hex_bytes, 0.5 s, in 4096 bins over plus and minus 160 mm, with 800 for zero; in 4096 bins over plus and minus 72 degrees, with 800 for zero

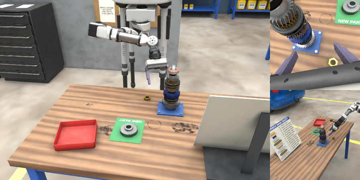R 119 586 1051, 12 79 -60, -98 0 -20, 100. Base. Camera 726, -1 52 85, 100 2 0

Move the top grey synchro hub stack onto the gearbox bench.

BD36408E48D09A0744187800800800
